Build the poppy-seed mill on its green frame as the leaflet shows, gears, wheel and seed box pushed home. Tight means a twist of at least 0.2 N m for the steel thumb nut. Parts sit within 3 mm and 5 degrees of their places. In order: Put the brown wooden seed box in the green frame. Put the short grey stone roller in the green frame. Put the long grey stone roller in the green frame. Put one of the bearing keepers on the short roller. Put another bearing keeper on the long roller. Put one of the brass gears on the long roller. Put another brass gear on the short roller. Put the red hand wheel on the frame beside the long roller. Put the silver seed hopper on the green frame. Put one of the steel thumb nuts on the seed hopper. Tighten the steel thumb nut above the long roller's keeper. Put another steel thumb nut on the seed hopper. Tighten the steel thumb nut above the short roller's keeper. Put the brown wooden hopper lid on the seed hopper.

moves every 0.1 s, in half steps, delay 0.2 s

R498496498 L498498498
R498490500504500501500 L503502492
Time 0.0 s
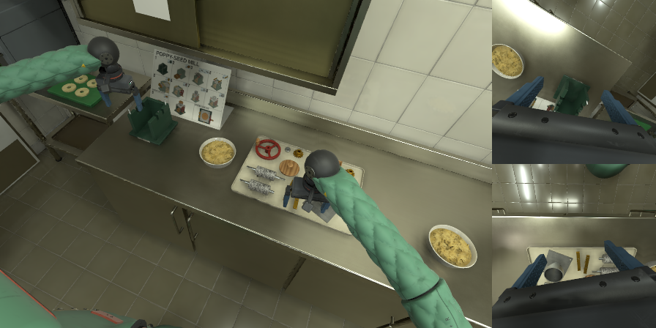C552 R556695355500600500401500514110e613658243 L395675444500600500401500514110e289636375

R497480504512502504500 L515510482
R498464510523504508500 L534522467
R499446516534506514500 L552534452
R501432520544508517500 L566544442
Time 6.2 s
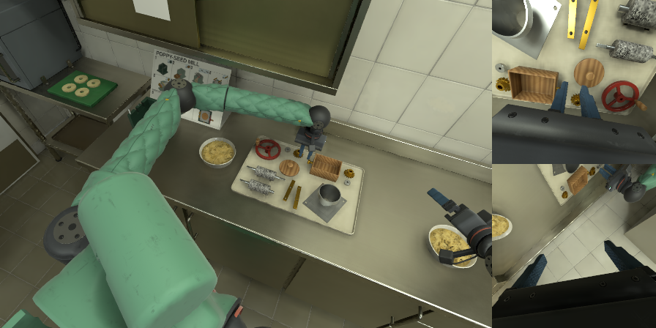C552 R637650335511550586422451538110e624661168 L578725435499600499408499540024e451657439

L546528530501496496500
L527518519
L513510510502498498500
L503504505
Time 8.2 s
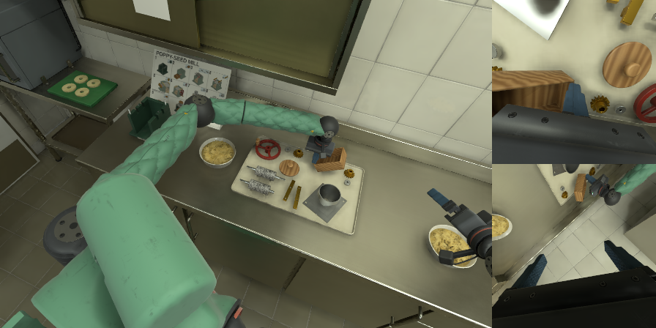C552 R637650335511550586422451538110e624661168 L589742440500600500407500537000e463668434

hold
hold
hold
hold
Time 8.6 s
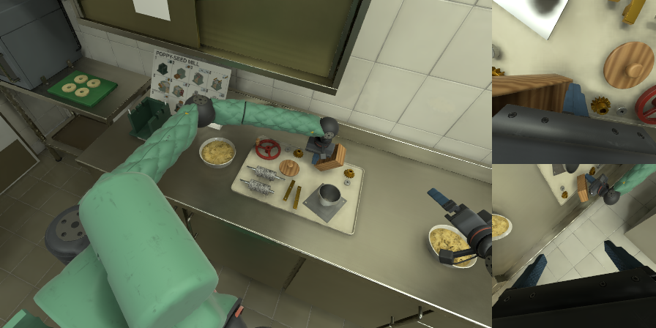C552 R637650335511550586422451538110e624661168 L589742440500600500407500537000e463667434

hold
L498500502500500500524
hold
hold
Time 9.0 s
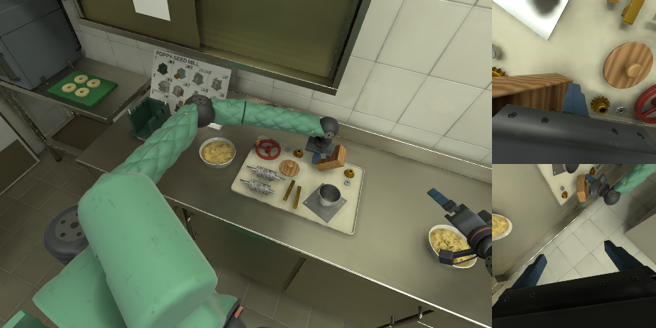C552 R637650335511550586422451538110e624661168 L589741440500600500407500537004e463667434

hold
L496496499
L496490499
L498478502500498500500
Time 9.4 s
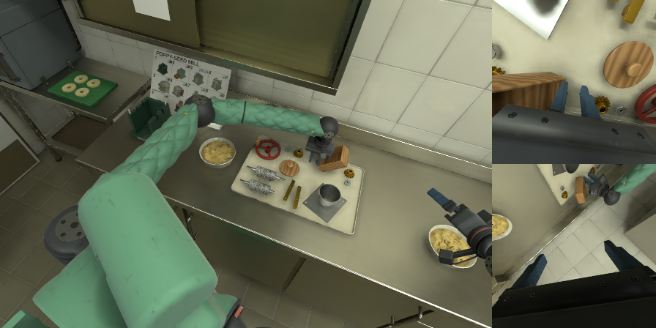C552 R637650335511550586422451538110e624661168 L589741441500600500407500537024e463667434

L499464504
L499462504
L499470504
L499480504
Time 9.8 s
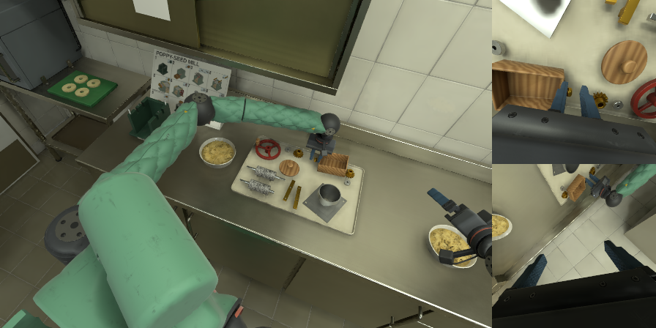C552 R637650335511550586422451538110e624661168 L589736441500600500407500536024e463664435

L498488502
L498492500
hold
hold
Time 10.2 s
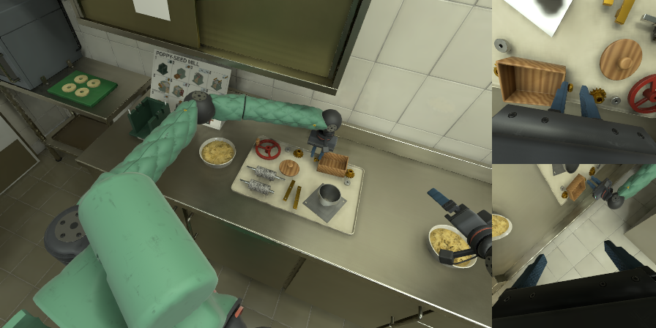C552 R637650335511550586422451538110e624661168 L589734442500600500407500536024e463663435

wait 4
L498496498
hold
hold
hold
L506500503500498500500
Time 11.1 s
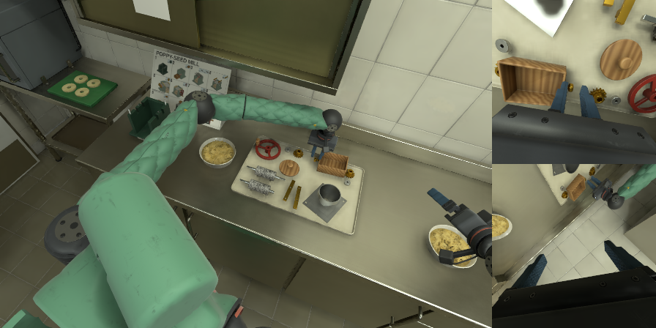C552 R637650335511550586422451538110e624661168 L590733442500600500407500536024e463663435

L515504506500496500500
L527512510500494500500
L530520513500492500500
L523526510
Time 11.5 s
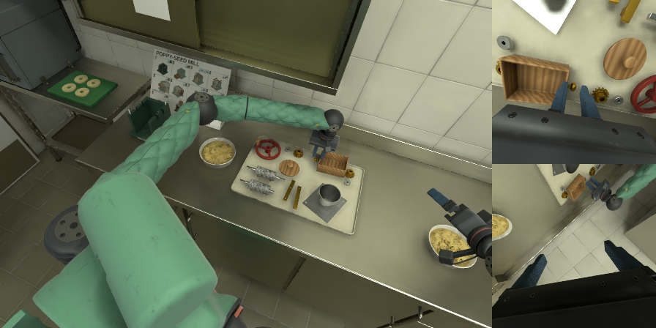C552 R637650335511550586422451538110e624661168 L593735443500600500406500534024e467664433

L512526504500496498500
L502520502
L496510499502500500476
L496504497
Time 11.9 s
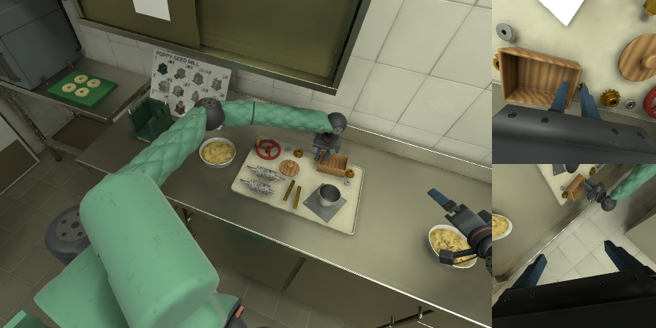C552 R637650335511550586422451538110e624661168 L597741445500600500405500530024e471668431

L498502498500500500500
hold
hold
hold
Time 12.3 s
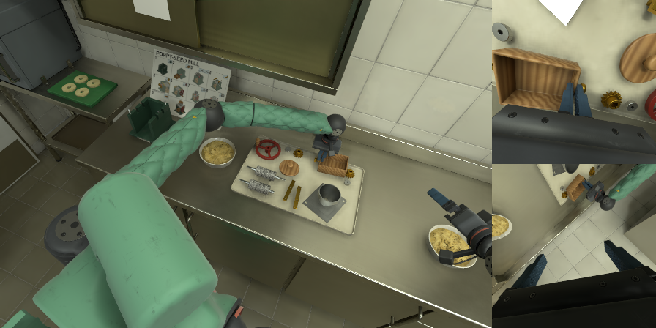C552 R637650335511550586422451538110e624661168 L597741444500600500405500531005e471668431

hold
hold
L498494500
L498482500
L496454499
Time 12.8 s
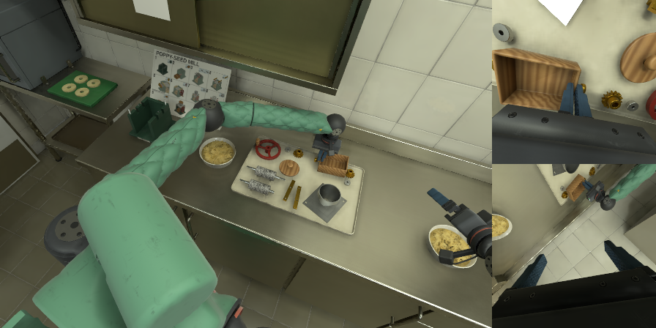C552 R637650335511550586422451538110e624661168 L597741445501600499405501532005e471668431

L490430498502496500500
L469422493500494498500
L441432490500490500500
L413448488500484500500
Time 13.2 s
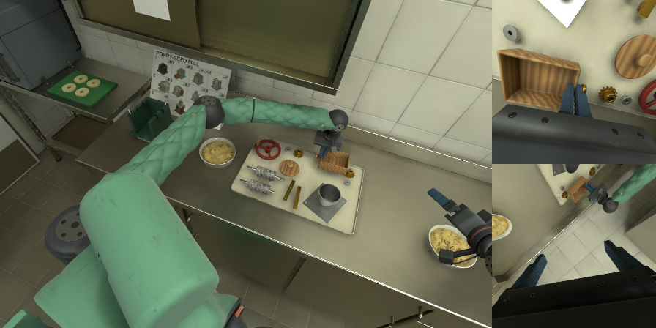C552 R637650335511550586422451538110e624661168 L596731444500600500405500530004e468662432

L394468481498480500500e412482532
Re505496507 L378482480498476500500e398488532
L370490477498474500500e390494529
Re509508509 L368500477498474502500e391502523
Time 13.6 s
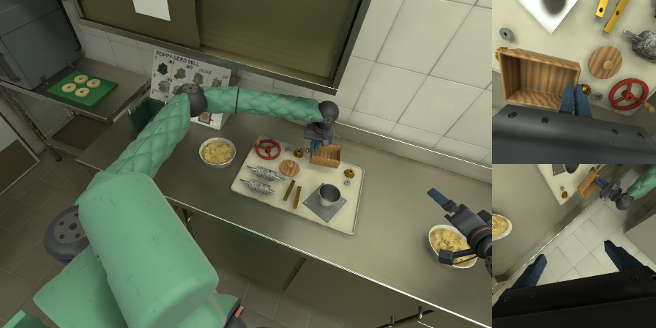C552 R637650335511550586422451538110e624660167 L577722441500600501402500518004e446655440

L364494478498474502500
L364498478498474502500
L364494478500474500500
L364496478500474500500
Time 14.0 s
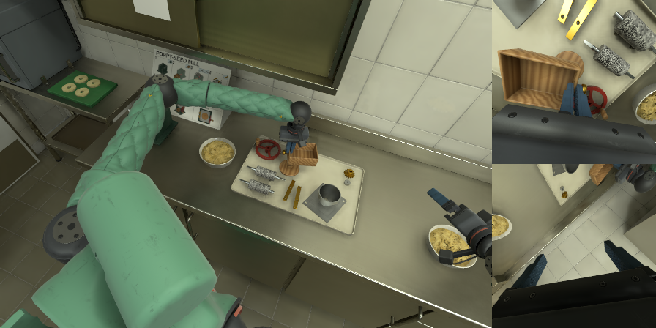C552 R637650335511550586422451538110e624661167 L550722437500600500400500499004e420654445

L363496480498474500500
L365496480498474500500e380500489
Re509500509 L365496480498474502500e379498483
L367496483498474502500e384498475
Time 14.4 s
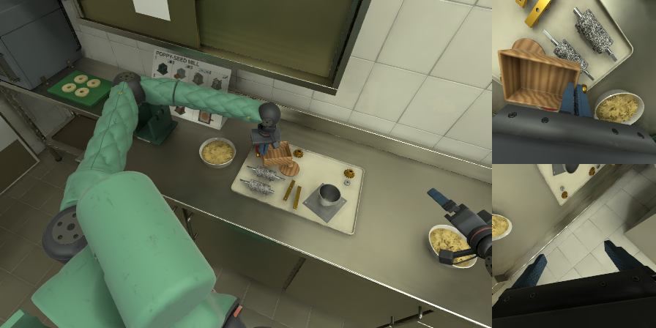C552 R637650335511550586422451538110e624661167 L521722433500600501402500480004e392654444

L363500482500472502500
L365496484500474500500
L365496484500474500500
L361496486498474500500
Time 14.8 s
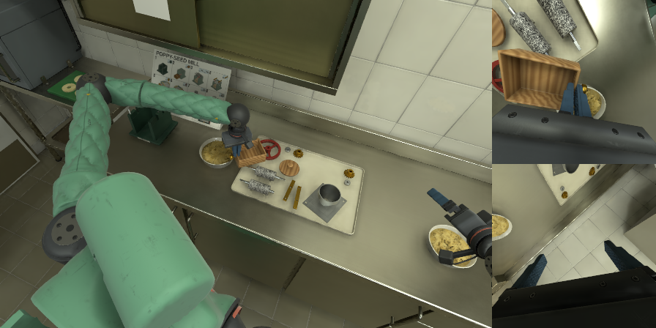C552 R637650335511550586422451538110e624662168 L493721429500600501408500461004e364654437

L364496486500474500500e375504435
L364496488500474502500
L366496489500474502500
L364498490500474500500
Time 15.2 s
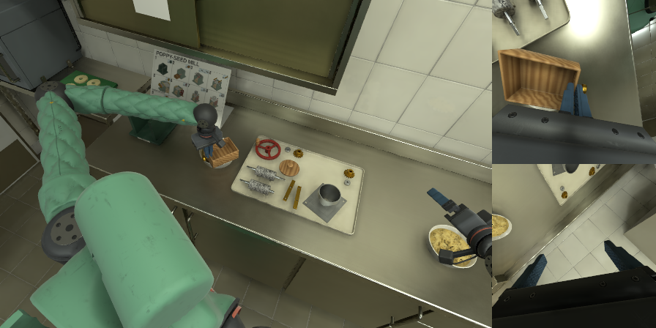C552 R637650335511550586422451538110e624661167 L465721427500600500417500444004e336656423

L363496494500472500500
L365498496500474500500
L366498499500474500500
L368496503500474500500
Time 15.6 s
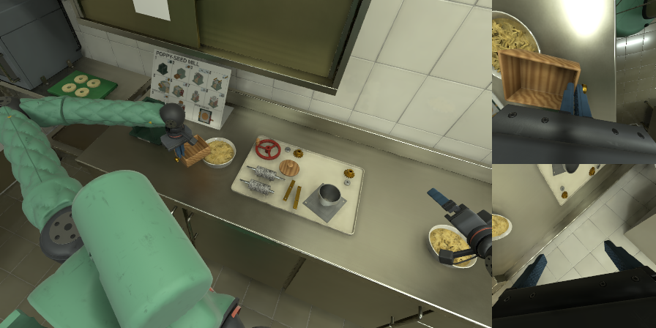C552 R637650335511550586422451538110e624661167 L436720425499600500430500429004e309659400

L367496509500474502500e422516382
L373496520500476502500e437520391
L378496529500476502500e452522405
L386500540502478500500
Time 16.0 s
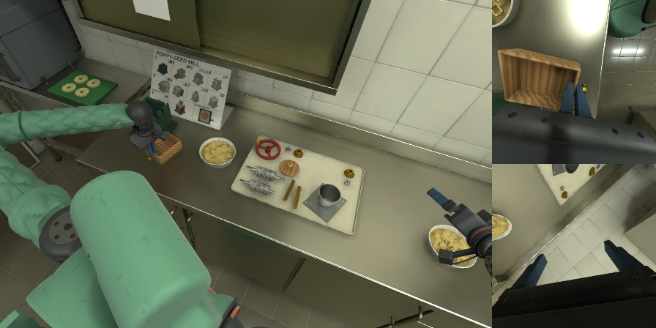C552 R637650335511550586422451538110e624662168 L408721427499600500445499417004e291662374

L395510548502480500500
L416524545502484502500
L439534541502488502500
L462544532502492500500
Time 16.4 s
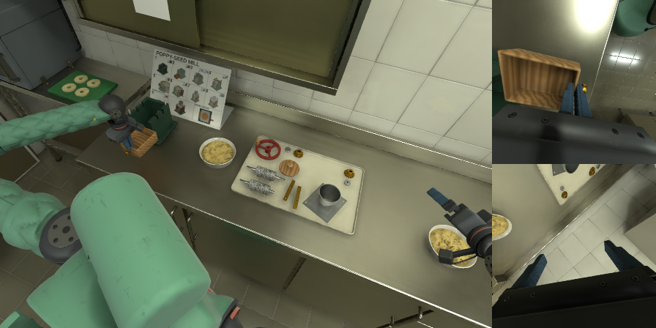C552 R637650335511550586422451538110e624661168 L384722436499600499459499409004e285664359

L480548523
L492544513
L499534506500500500500e506506513
L502520502
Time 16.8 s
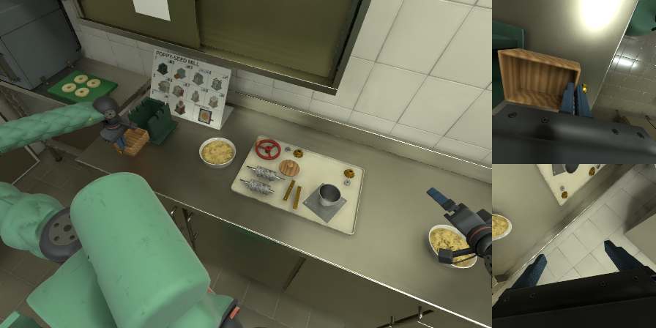C552 R637650335511550586422451538110e624661168 L377732443499600500463499407004e284663359

L502506502
L500502500
hold
hold
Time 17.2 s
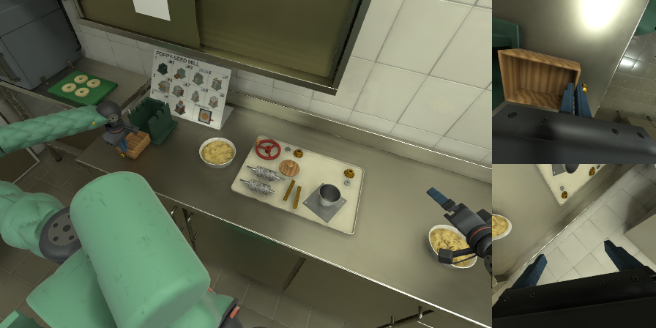C552 R637650335511550586422451538110e624661168 L377737444499600499463499407004e285664360

hold
hold
L500496498
L502496498
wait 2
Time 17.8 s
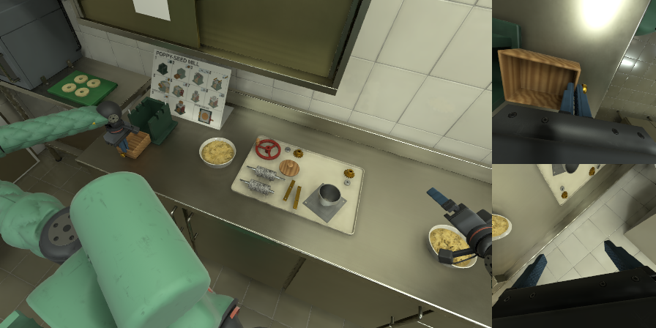C552 R637650335511550586422451538110e624661168 L377737444499600499463499407004e285664361

hold
L500498502502500498500
L499498506
L499498508502500498500
L501498508
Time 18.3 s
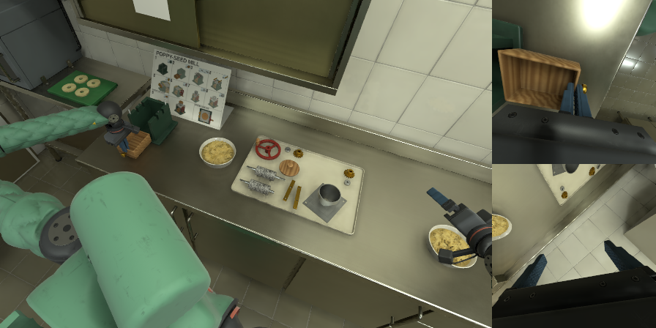C552 R637650335511550586422451538110e624661168 L377737445499600500463500407004e285664361

hold
L500498500502500500500
hold
L500496498
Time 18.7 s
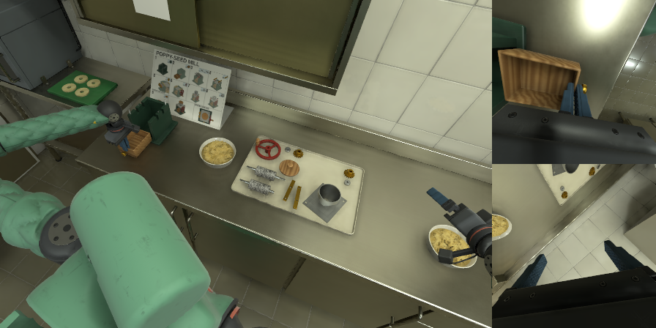C552 R637650335511550586422451538110e624661168 L378737446500600501463501407004e285664362

hold
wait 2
L502498502
L503500507
L502500511
